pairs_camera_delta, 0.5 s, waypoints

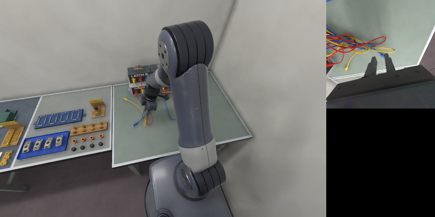R -97 18 765, -25 63 73, 34 77 -54, 24. Base. Camera 753, 0 -58 -82

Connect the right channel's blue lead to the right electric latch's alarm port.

position x=-79 y=+64 z=+42 rotation rx=+0.4 ry=-13.7 rz=-20.1
